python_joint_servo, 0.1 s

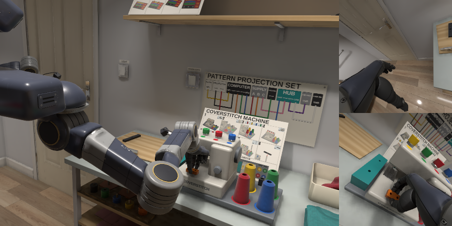R joints 90 73 -84 94 64 -56 16, 489 -473 109, 8 1 -100, 98 -19 8, 17, tips 14 31 124, 23 63 125, 6 64 125, -10 43 56, -22 42 51. L joints 57 96 -71 109 -116 99 -104, 488 270 251, 0 0 -100, -86 -50 0, 96, tips 15 12 123, 21 -106 124, 4 -106 125, -13 -107 122, -28 -104 102. Torso joints 535. Base. Camera -432 -676 579, 92 31 -25, 34 -94 6
right.servo_j([1.572, 1.273, -1.464, 1.637, 1.123, -0.980, 0.271])
right.gripper.move(0.017)
right.move_thumb(0.014, 0.031, 0.124)
right.move_index(0.023, 0.063, 0.125)
right.move_middle(0.006, 0.064, 0.125)
right.move_ring(-0.010, 0.043, 0.056)
right.move_little(-0.022, 0.042, 0.051)
left.servo_j([1.000, 1.669, -1.232, 1.895, -2.017, 1.736, -1.824])
left.gripper.move(0.096)
left.move_thumb(0.015, 0.012, 0.123)
left.move_index(0.021, -0.106, 0.124)
left.move_middle(0.004, -0.106, 0.125)
left.move_ring(-0.013, -0.107, 0.122)
left.move_little(-0.028, -0.104, 0.102)
torso.move(0.535)
base.move(0.000, 0.000, 0.000)

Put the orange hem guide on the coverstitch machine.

right.servo_j([1.573, 1.263, -1.471, 1.635, 1.113, -0.972, 0.270])
right.gripper.move(0.002)
right.move_thumb(0.016, 0.042, 0.121)
right.move_index(0.023, 0.058, 0.123)
right.move_middle(0.006, 0.059, 0.123)
right.move_ring(-0.010, 0.042, 0.056)
